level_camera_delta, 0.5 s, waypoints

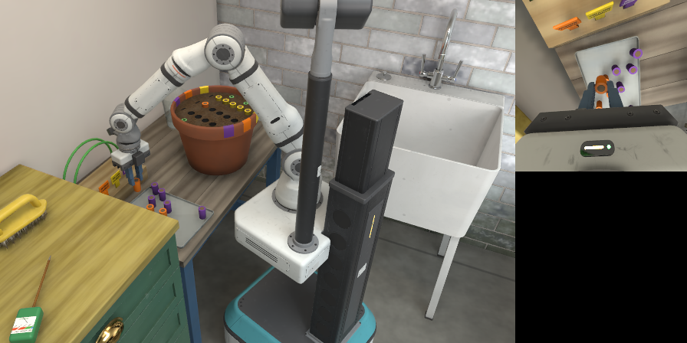R -380 896 1127, -1 100 -1, 60 1 80, 22. Base. Camera 1046, 1 61 79, 100 -1 0

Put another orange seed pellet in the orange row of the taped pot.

R587388633501502499491 B500500500
